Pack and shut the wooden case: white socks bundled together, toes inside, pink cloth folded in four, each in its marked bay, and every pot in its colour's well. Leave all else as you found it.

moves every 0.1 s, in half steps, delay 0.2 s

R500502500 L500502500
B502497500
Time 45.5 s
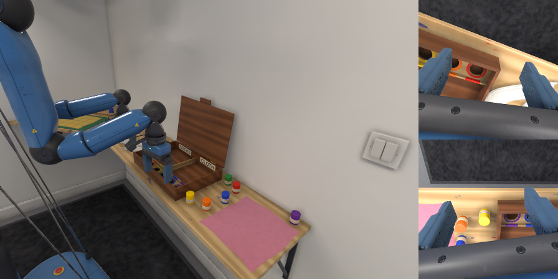C524 R460611419500600500421500561094e387577397 L403621500500600500421500561094e328571473

B507488501
B514477501
B520467501
B526459502
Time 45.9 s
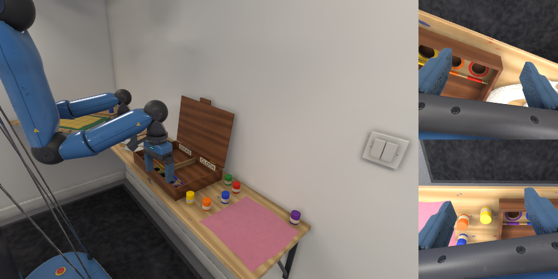C524 R464610419501600500421501561094e393577397 L407620499501600500421501561094e334571472

B530452503
B532449502
B532448502
B530451503
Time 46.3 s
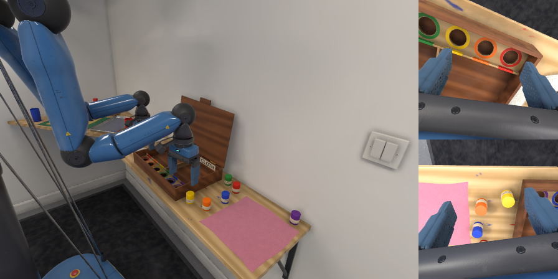C524 R490611417500600500420500561094e417577395 L433621497500600500421500561094e358571470

B527455503
B524461502
B519469501
B513480501
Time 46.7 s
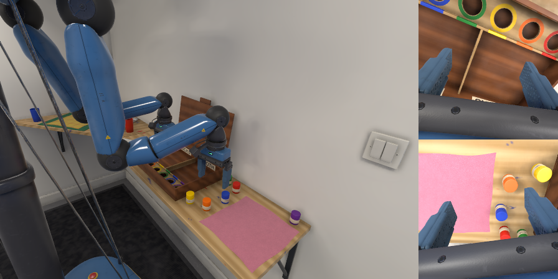C524 R514611415500600500420500560094e441577393 L456621495500600500420500560094e381571468

B506491501
hold
hold
hold
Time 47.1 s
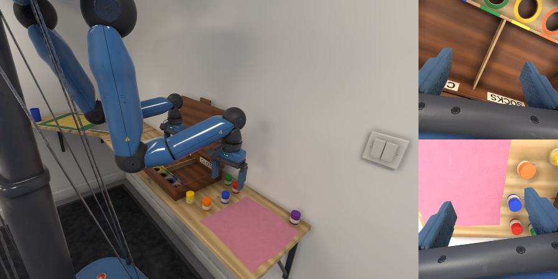C524 R521611415500600500420500560094e447577392 L463621495499600500420500560094e388571467

hold
hold
hold
hold
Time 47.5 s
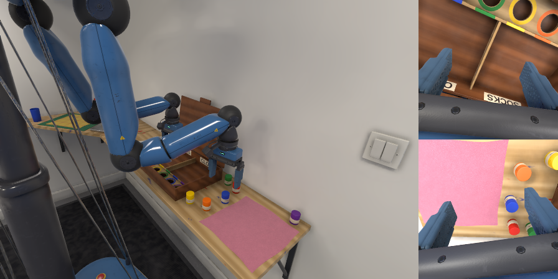C524 R519610415500600500420500560094e447577392 L461621495500600500420500560094e387571467

hold
hold
hold
hold
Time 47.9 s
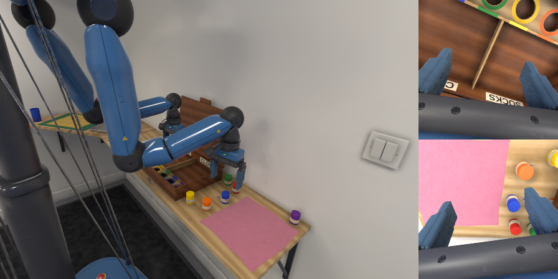C524 R520611415500600500420500560094e447577392 L462621495500600500420500560094e387571467

Re503508501 Le500508500
R502506499
hold
hold
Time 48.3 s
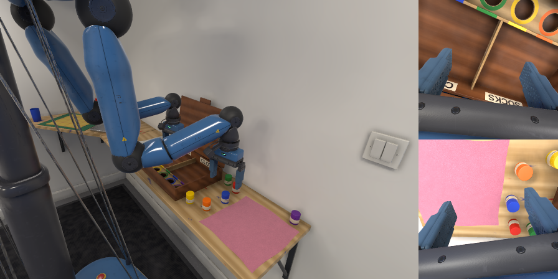C524 R520611415500600500420500560094e447578392 L462621495500600500420500560094e387572467

hold
R489518510500504500493
R476538523500510500479
R463560536500514500500
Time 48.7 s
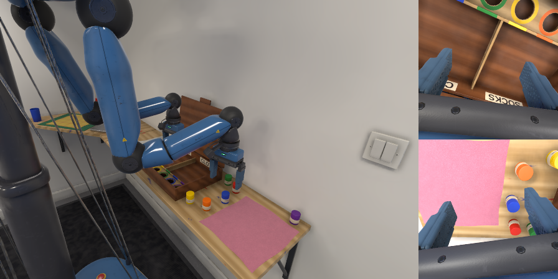C524 R519612416500600500421500561094e446578392 L462621495500600500420500560094e387572467

R454576545500518500474
R449580549502520499500
R451578544502518499497
R468566530502512499500
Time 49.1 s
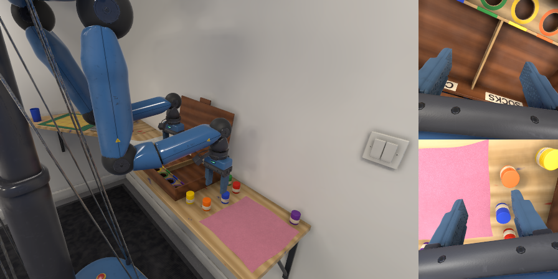C524 R509627426500600500429500571061e439578389 L462621495500600500420500560094e387572467

R484548516502506499500
R494524506500504500500
R498508501
hold
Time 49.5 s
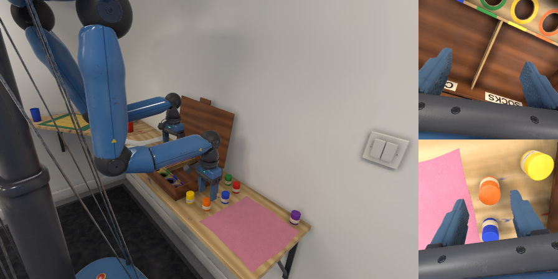C524 R505638430500600500434501575058e437578387 L462621495500600500420500560094e387572467

R500502500
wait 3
R502504499
hold
R500502500
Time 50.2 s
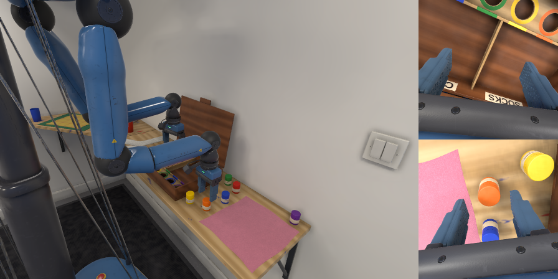C524 R505638430500600500434500575058e437578387 L462621495500600500420500560094e387572467

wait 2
R498520501
R499540503
R499544503
R499538503
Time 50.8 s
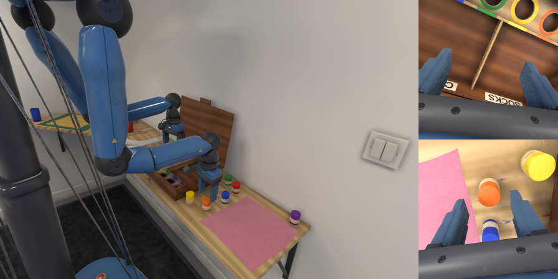C524 R505641430500600500434500575058e437578388 L462621495500600500420500560094e387572467

R499524503
hold
hold
R499500498502500499469
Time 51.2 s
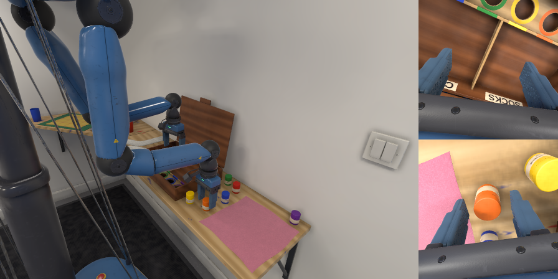C524 R505647431500600500434500575058e438578388 L462621495500600500420500560094e387572467

hold
hold
hold
hold
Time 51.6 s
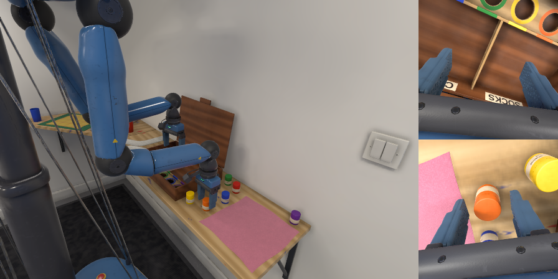C524 R504647430500600500434500575057e438578388 L462621495500600500420500560094e387572467

hold
hold
hold
R500476500500500500492 L477504506500508500495
R497448503 L447506512500520500485
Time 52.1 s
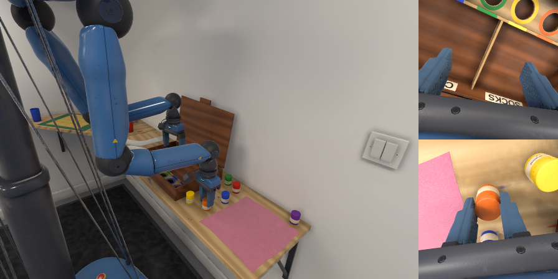C524 R504647430500600500434500575033e438578388 L462621495500600500420500560094e387572467

R484422514 L417508517500530500500
R466410530 L394508523500538500475
R437438557 L381510527500542500500
R415474579499498503500 L377510529500544500474
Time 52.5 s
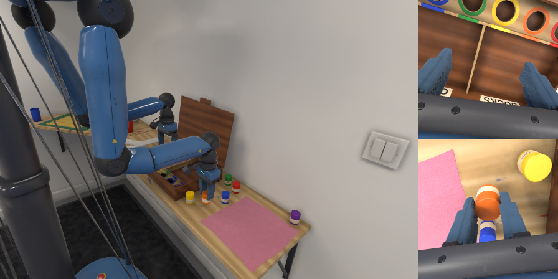C524 R502633433501600501434500575033e436578386 L448622498500600500432500573092e374576464

R407494588 L379510528501546502500
R406500591 L381512527501546502489
R404504591 L379512528501544502500
R404504591 L379512528501544502491
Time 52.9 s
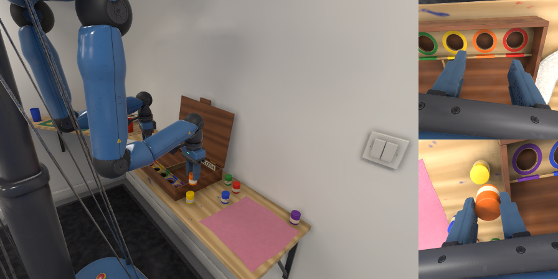C524 R484627450501600499433501575033e439578386 L421623505500600500461501592052e356578456

R403504589 L382512527503544501500
R403502589 L391510526503540501496
R402502592 L416508520501530502500
R403502594 L443506513501520502500
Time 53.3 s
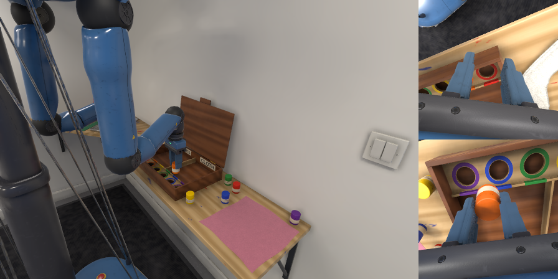C524 R463627470501600499433501575033e444578395 L395625511501600500494500600034e349577444

R405504593 L473506507501510502500
R408506590 L493504504
R414520582
R426536567
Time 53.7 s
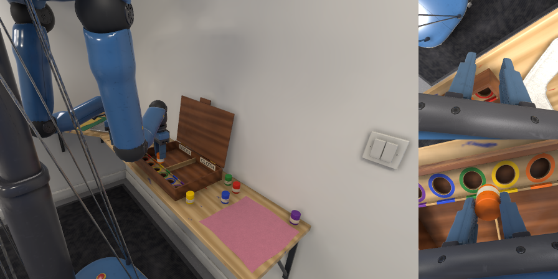C524 R442627490500600499433501575033e442575413 L384626513500600500507500600034e350577442

R455546541
R484546516
R496532501
hold
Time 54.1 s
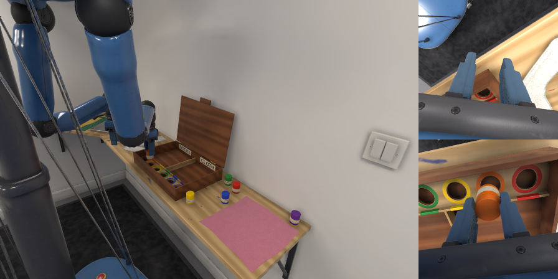C524 R429635502500600499433501575033e439572424 L384626514500600500506500600034e350577442

hold
hold
hold
hold
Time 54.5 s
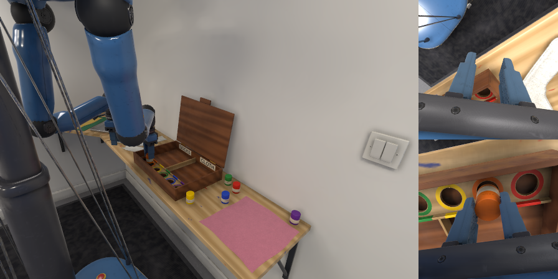C524 R429638502500600500433500575033e439572423 L384626513500600500506500600034e350577442

hold
L500504500
hold
hold
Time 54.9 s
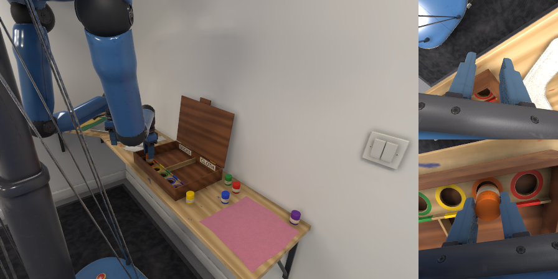C524 R429638502500600500433500575033e439572423 L384626513500600500506500600034e350577442

hold
R503516501
R503532501
R503536501
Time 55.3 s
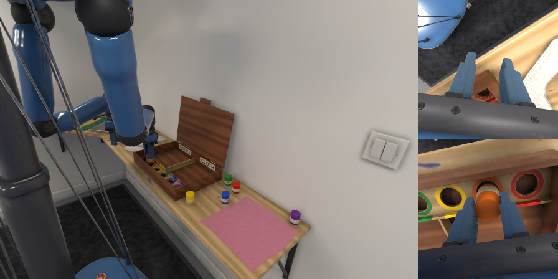C524 R429639503500600500433500575033e439572424 L384626513500600500506500600034e350577442

R500532500500500500510
R499520498500500500509
hold
hold
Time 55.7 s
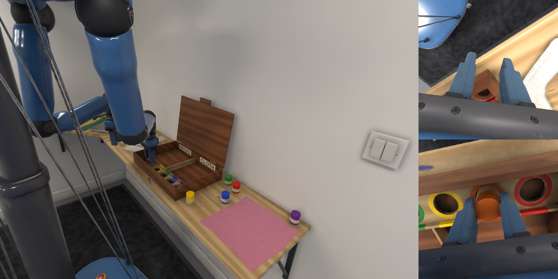C524 R430645503500600500433500575033e439571425 L384626514500600500506500600034e350577442

R500502500
hold
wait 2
R502478499
R509454495500500500503
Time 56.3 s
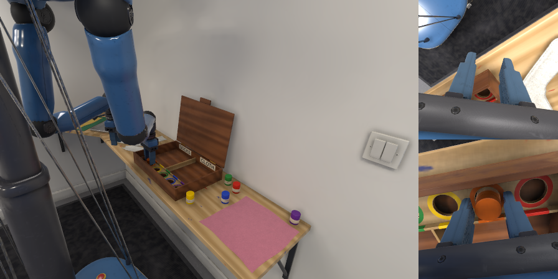C524 R430645503500600500433500575042e439571425 L384626513500600500506500600034e350577442

R538450475
R569456456500500500504
R592476442
R606494433
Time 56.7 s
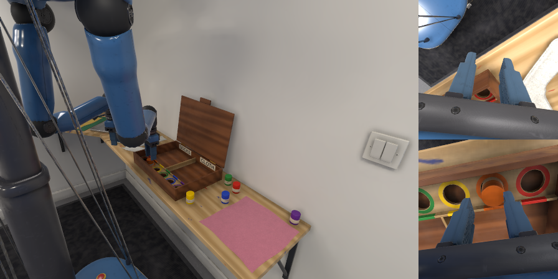C524 R435636499500600500433500575044e441574418 L384626514500600500506500600034e350577442

R610502431
R610504431499500498504
R608504432
R608502432 L500502500
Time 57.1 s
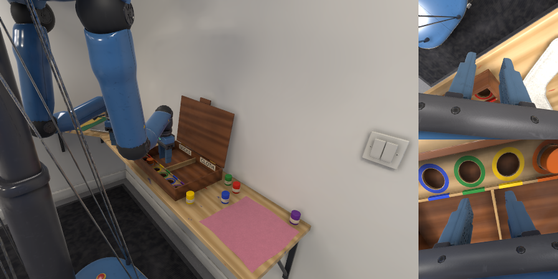C524 R458633485499600500433499575050e445577404 L384626513500600500506500600034e350577442

R610502431
R610502431499500498504
R610504431
R610502431
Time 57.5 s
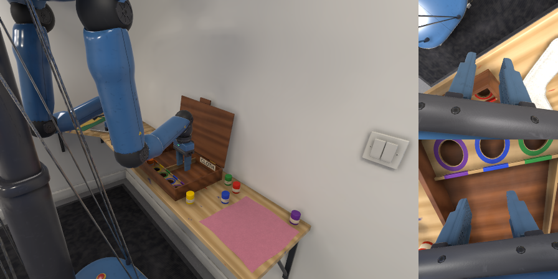C524 R482633470499600501433499575054e446578398 L384626513500600500506500600034e350577442

R610502431
R608502432499500498504
R605506435
R596512440
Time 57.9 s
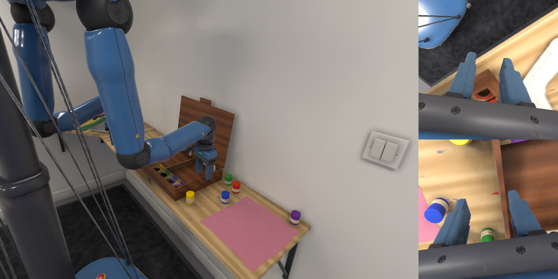C524 R506633454499600501433499575058e450577398 L384626513500600500506500600034e350577442

R566522459
R537530477
R516522490
R504508499
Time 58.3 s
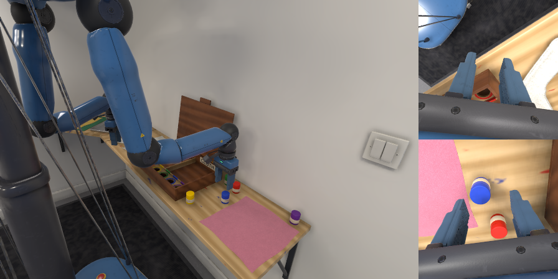C524 R523636444499600501433499575058e456577400 L384626513500600500506500600034e350577442

hold
hold
R499522498
R501542497498502501500
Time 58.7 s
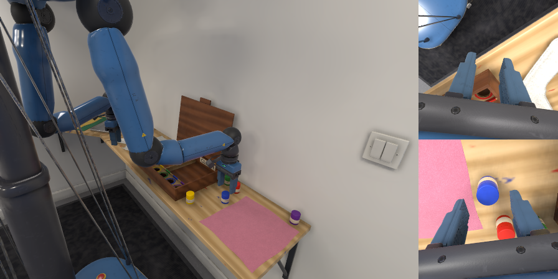C524 R524638443500600501433500575058e457576400 L384626513500600500506500600034e350577442

R502546499
R500540500
R497524499
hold
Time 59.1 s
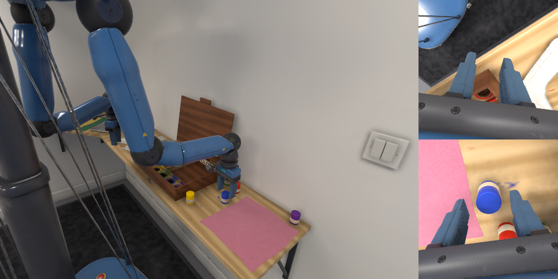C524 R524646443500600500434500575058e458576401 L384626513500600500506500600034e350577442

hold
R500502500500500500469
hold
hold
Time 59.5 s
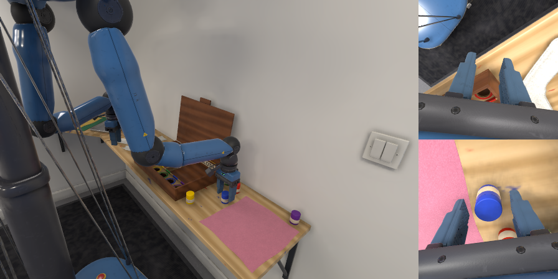C524 R524647443500600500434500575058e458576401 L384626513500600500506500600034e350577442

hold
hold
hold
hold
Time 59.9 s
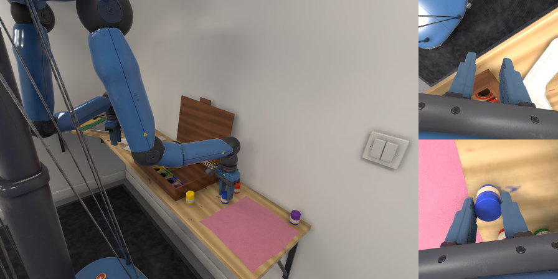C524 R524648443500600500434500575033e458576401 L384626513500600500506500600034e350577442

R500502500500500500492
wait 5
R500478500
R498452501
R485428505
R468414511
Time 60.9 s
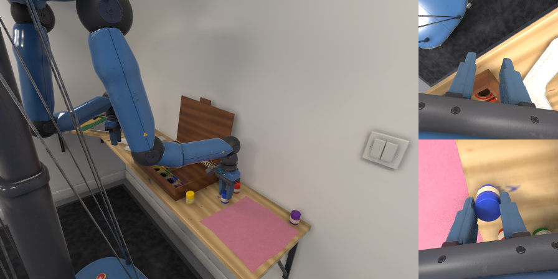C524 R524644443500600500434500575033e457576400 L384626513500600500506500600034e350577442

R434434524
R403468537
R388490542
R386498543
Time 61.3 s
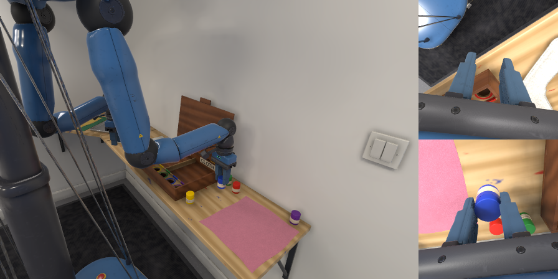C524 R514628447500600500434501575033e450578397 L384626513500600500506500600034e350577442

R386502543
R386504543503500501500
R386504543
R388508542
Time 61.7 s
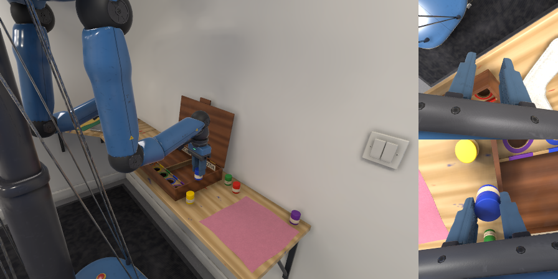C524 R488627456501600499434501575033e442578391 L384626513500600500506500600034e350577442

R399524538501498502500
R419542529
R453550518
R484546508
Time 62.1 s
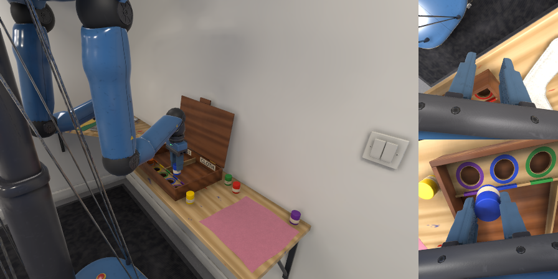C524 R465630465501600500433501575033e442578389 L384626513500600500506500600034e350577442

R496528501
hold
R497504499
hold
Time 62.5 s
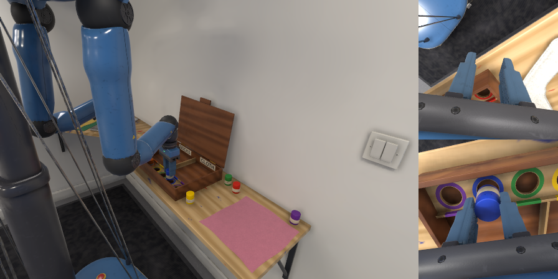C524 R462638467500600500433500575033e442578389 L384626513500600500506500600034e350577442

R500502500
hold
R500508500
R502516499
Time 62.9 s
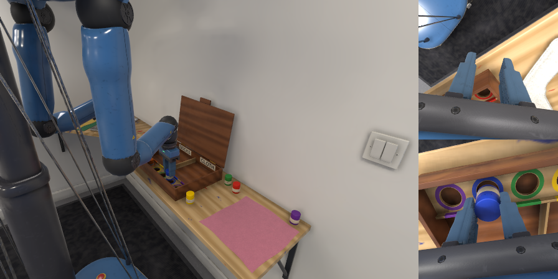C524 R461638467500600500433500575033e442578389 L384626513500600500506500600034e350577442

R502524499
R500526500
R500524500
R500522500
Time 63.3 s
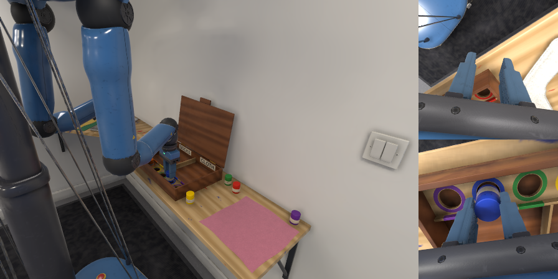C524 R462642467500600500433500575033e442578389 L384626513500600500506500600034e350577442

R500518500500502500510
R500510500500502500509
hold
R500502500
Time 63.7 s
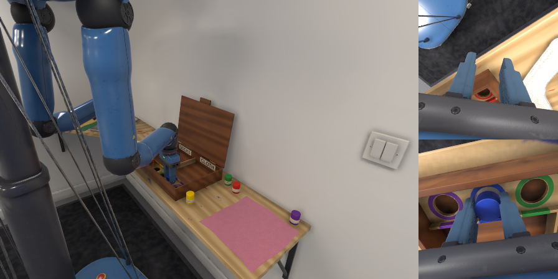C524 R462645467500600500434500575033e442578390 L384626513500600500506500600034e350577442

hold
hold
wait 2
R500480500
R506456500500498500503
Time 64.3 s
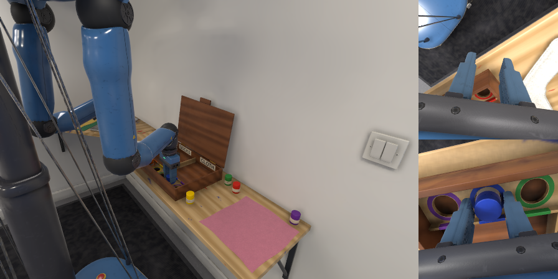C524 R462646467500600500434500575042e442578390 L384626513500600500506500600034e350577442

R535448499500494500500
R568450496500490500505
R595470493500486500500
R614492493500484500503
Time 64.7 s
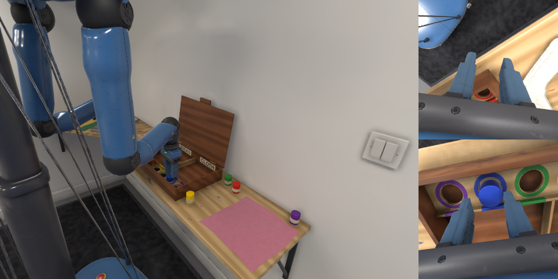C524 R467636466500600500432500573047e443578391 L384626513500600500506500600034e350577442

R620502492497482499500
R620502492499482498503
R620502493499482498500
R620502493499482498500
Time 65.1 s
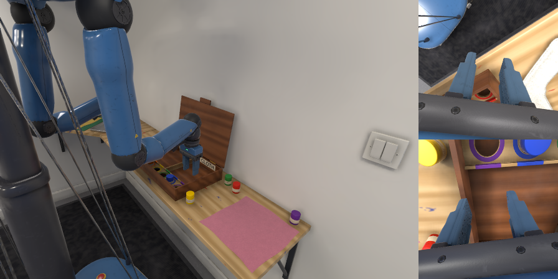C524 R492633465499600500423499564053e449577399 L384626513500600500506500600034e350577442

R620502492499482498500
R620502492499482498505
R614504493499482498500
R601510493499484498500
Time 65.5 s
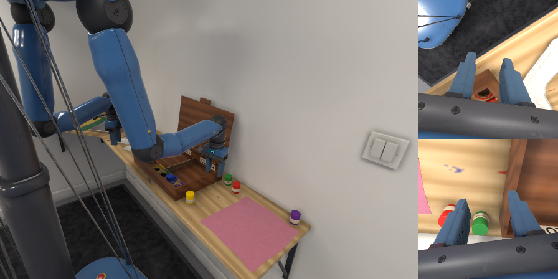C524 R518633463499600500415499552058e462574409 L384626513500600500506500600034e350577442

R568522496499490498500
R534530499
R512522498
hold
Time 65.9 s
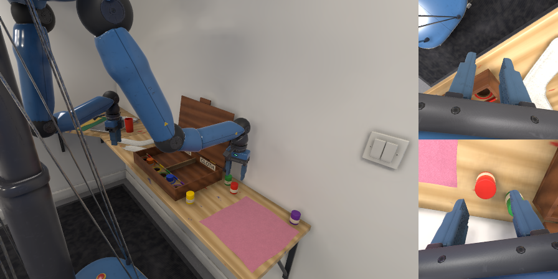C524 R537636461500600500410500544058e473569414 L384626513500600500506500600034e350577442

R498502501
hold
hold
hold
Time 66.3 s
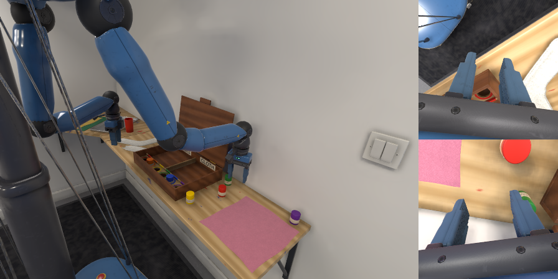C524 R537638461500600500410500544058e474569414 L384626513500600500506500600034e350577442

R480498492500512500500
R458494480500526500500
R435492469500538500500
R423492465500546500500
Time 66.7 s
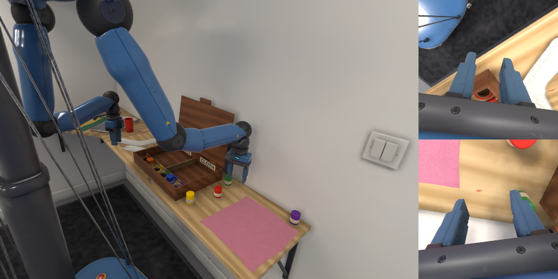C524 R534637460500600500413500550058e469572411 L384626514500600500506500600034e350577442

R438504472500538500500
R463518483501524502500
R485516492
hold
